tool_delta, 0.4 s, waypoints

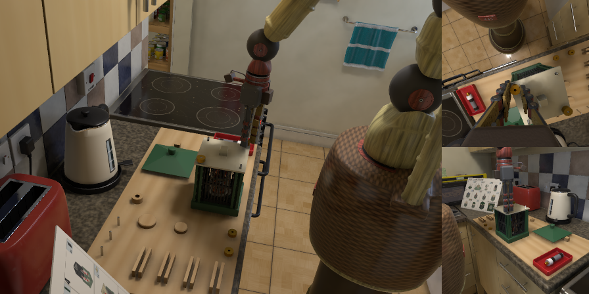R 142 621 1031, -1 100 0, -45 0 -89, 22. Camera 1738, 6 54 84, 99 -11 0

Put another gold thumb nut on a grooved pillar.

R500500506500500500490
